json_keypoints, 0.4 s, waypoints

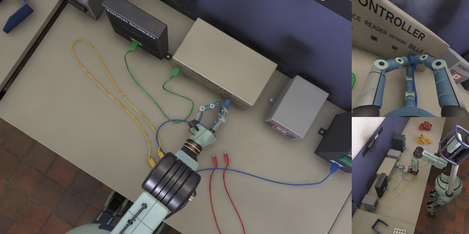R 607 -56 54, 99 -6 -9, -6 -100 0, 16, tips 0 -14 145, 15 8 146, -16 7 145. Base. Camera 391 -10 1184, 10 6 -99, 54 -84 0
{"arm": {"points": [487.9, -49.6, 65.0, 608.2, -38.3, 54.1, 606.2, -74.2, 54.2], "thumb": [0.0, -14.2, 144.9], "index": [14.8, 7.5, 145.8], "middle": [-15.5, 7.3, 145.4]}, "base": [0.0, 0.0, 0.000]}

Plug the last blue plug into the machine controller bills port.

{"arm": {"points": [487.6, -54.8, 61.8, 607.5, -51.5, 50.9, 606.3, -71.5, 50.9], "thumb": [0.0, -4.2, 139.9], "index": [-0.3, -0.4, 137.6], "middle": [0.1, -0.2, 138.6]}, "base": [0.2, 0.0, 0.000]}
